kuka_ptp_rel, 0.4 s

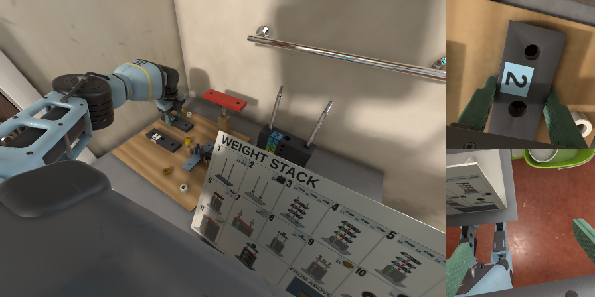R joints 148 67 -75 130 -47 114 -106, 280 -292 368, 0 0 -100, 0 -100 0, 110. L joints 109 41 -106 38 98 -74 -100, 623 514 24, 1 8 -100, 99 -13 0, 50. Torso joints 428. Base. Head 27 48. Camera 173 36 515, 60 30 -74, 45 -89 0

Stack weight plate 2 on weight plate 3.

R: PTP_REL {A1 0.02, A2 0.29, A3 0.06, A4 0.16, A5 0.06, A6 0.03, A7 -0.10}
L: PTP_REL {A1 5.46, A2 3.17, A3 0.81, A4 6.84, A5 -2.24, A6 -4.87, A7 3.47}
L: GRIP(39.8)
